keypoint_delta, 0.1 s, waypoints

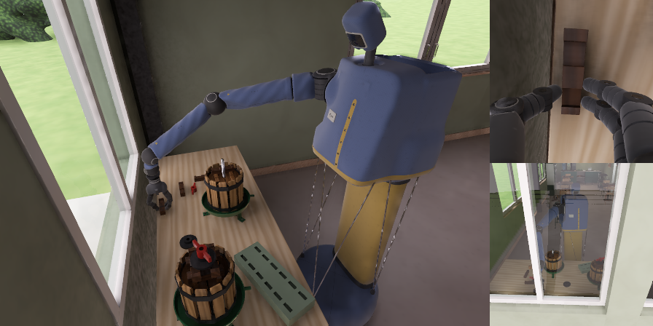R -522 1060 1227, 1 100 0, 95 -1 30, 30, tips 0 -26 177, 15 26 178, -15 26 178. Base. Camera 1095, -2 54 84, 100 4 0

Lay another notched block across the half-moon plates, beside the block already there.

R500503500514501505482501494t500503499i500498500m500498500 B500500500
